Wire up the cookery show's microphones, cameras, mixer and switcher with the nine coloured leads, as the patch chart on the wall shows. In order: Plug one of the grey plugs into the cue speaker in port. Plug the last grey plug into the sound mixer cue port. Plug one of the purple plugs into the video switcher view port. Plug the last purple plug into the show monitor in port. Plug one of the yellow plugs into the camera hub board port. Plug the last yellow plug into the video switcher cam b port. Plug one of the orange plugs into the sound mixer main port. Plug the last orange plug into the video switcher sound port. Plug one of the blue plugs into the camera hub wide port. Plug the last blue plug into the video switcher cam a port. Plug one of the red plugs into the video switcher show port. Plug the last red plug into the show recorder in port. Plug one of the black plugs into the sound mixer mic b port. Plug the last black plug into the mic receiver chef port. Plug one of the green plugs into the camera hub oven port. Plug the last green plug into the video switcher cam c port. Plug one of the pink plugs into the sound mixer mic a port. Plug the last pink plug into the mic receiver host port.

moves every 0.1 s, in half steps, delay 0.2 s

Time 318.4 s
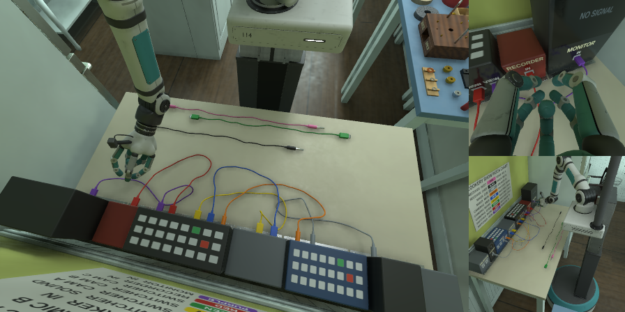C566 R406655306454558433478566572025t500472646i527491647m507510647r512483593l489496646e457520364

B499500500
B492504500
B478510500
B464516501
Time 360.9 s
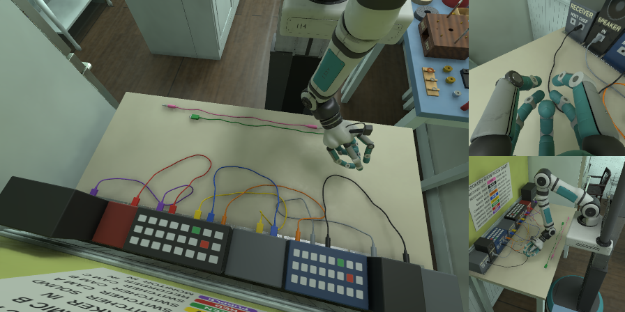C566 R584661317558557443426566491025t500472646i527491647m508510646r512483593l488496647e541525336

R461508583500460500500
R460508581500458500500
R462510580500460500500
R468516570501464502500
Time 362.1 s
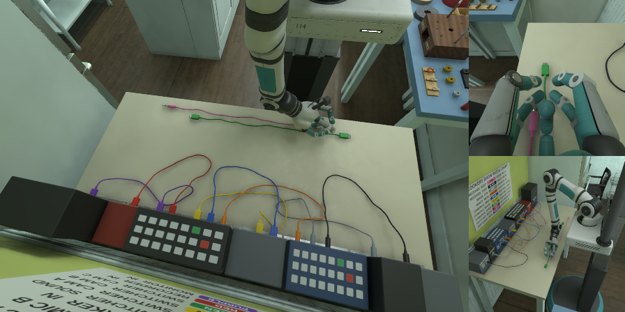C566 R573673351581557484443567452025t500472646i527491647m508510646r512483593l488496647e511538344

hold
hold
hold
R500500500
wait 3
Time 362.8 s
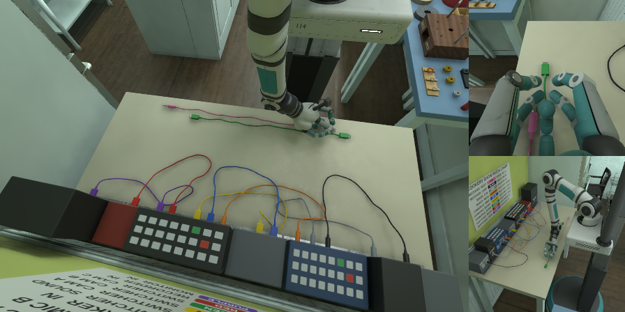C566 R574673351580557484443566452025t500472646i527491647m508510646r512483593l488496647e512538344

R510500501499500503500
R522500499500500504500
R539504497502500508500
R550508495502500512500
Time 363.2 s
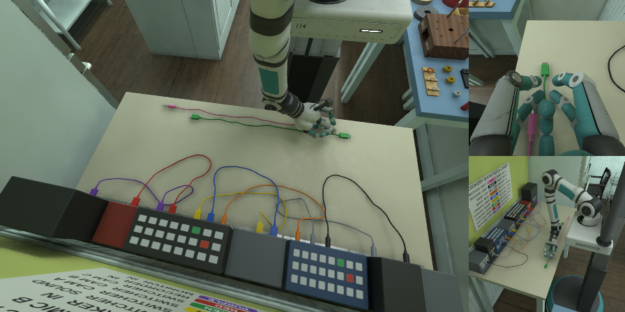C566 R576673351579559484442565452025t500472646i527491647m508510646r512483593l488496647e515537342

R548514496502500512500
R538520498501500511500
R523524501
R510522501499502503500
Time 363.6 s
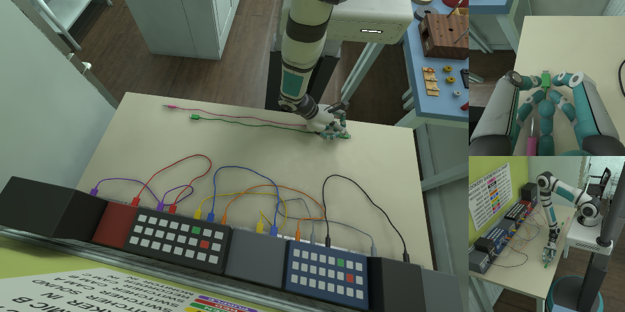C566 R585677349574566486437561453025t500472646i527491647m508510646r512483593l488496647e530537335

R503516501
R501508502
Rm499501501
Rm498503502l496503501
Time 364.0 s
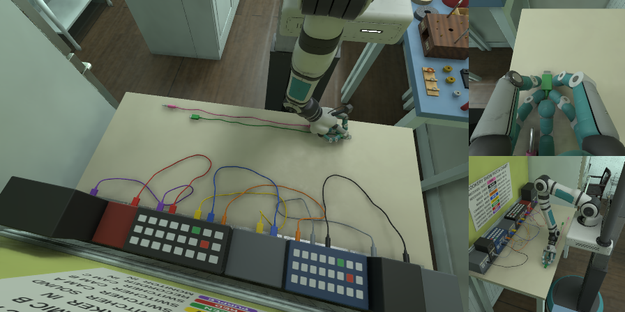C566 R587681349573567485435560453024t500472646i527491647m508508646r512483593l490495646e533541333

Rm497504502l494504501
R501502502m496507503l493506502
Rm491496496l506508496
Rm489490491l513507491
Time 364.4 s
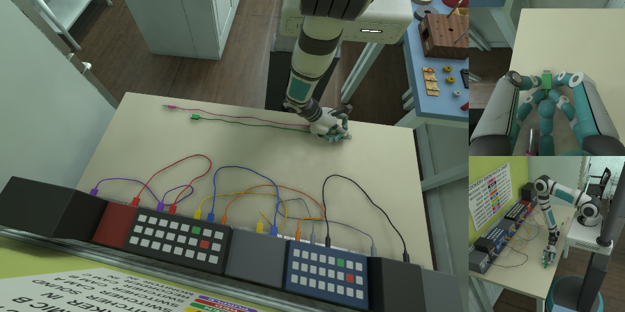C566 R587680349573566485435560453024t500472646i527491647m507507646r512483593l489495646e533541333

Rm490491491
Rm492494494l508504494
Rm492496495l506505495
Rl506505496
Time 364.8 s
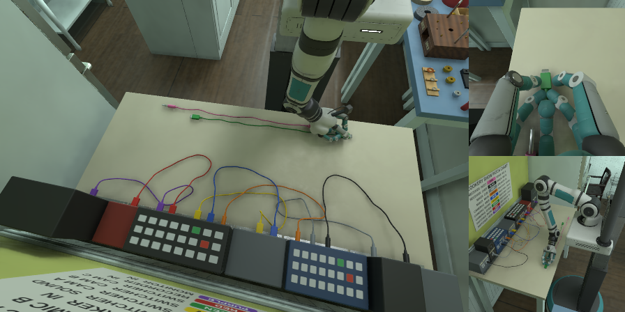C566 R587681349573567485435560453022t500472646i527491647m505505645r512483593l492496644e533541333

Rl506505496
Rm492497496
Rl505505496
Rl505504497
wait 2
R499494503
R498484501
R495468498
R490456494500504500500m493495495l507503496
R477452487499512498500m492494494l508504494
